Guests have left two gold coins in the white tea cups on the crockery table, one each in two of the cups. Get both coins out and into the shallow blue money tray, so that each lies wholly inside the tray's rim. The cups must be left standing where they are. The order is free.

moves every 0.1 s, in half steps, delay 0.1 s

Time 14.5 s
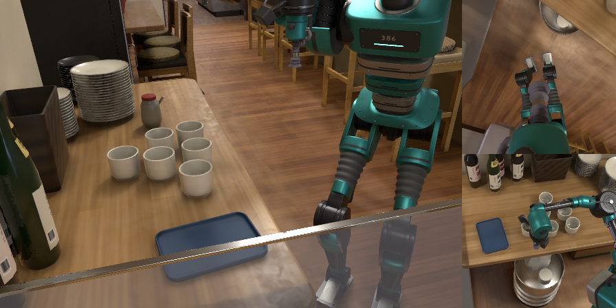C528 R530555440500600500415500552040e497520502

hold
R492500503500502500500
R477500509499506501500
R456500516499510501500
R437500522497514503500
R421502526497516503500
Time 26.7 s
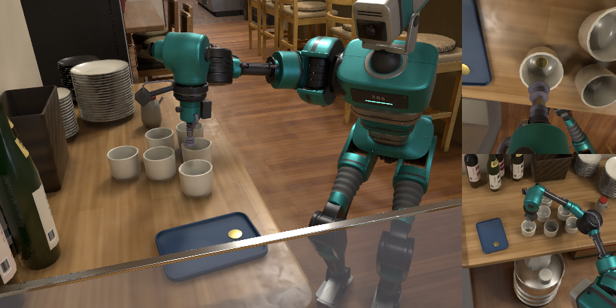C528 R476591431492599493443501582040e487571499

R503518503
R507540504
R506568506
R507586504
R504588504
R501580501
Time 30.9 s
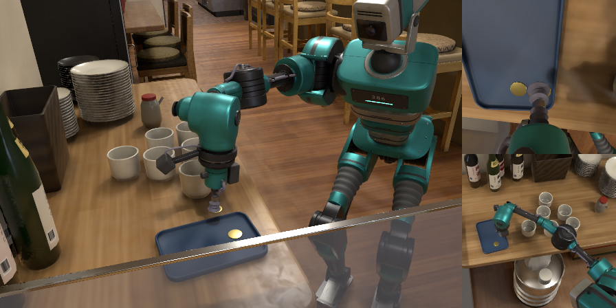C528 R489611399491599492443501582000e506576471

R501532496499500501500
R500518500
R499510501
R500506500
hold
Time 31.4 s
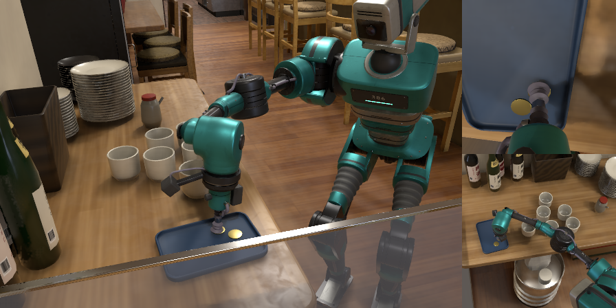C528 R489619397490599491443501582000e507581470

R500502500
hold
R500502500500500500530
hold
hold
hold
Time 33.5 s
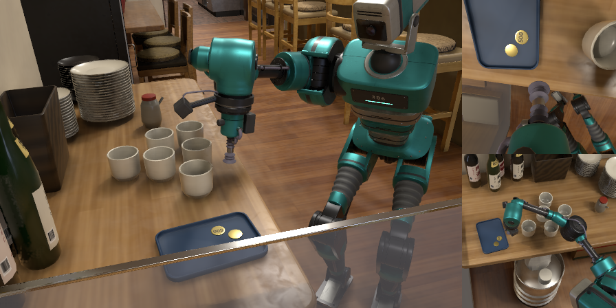C528 R496590411490599491443502582040e499568481

hold
hold
hold
hold
hold
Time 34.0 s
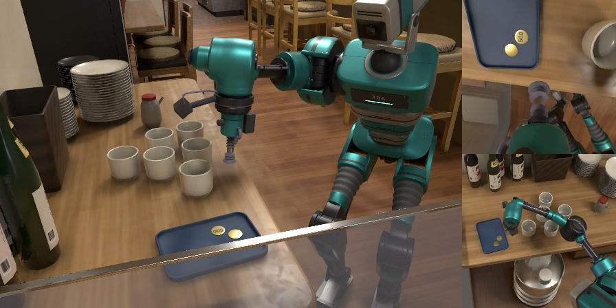C528 R496590411490599491443502582040e499568480

hold
hold
hold
hold
hold
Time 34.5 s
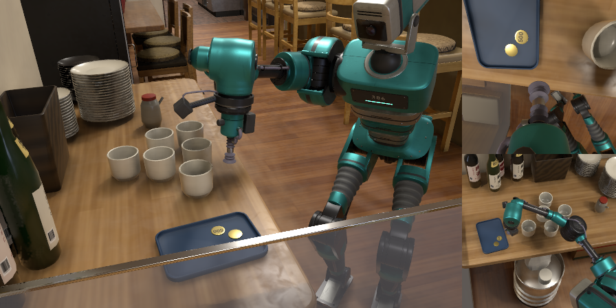C528 R496590411490599491443502582040e499568480

done
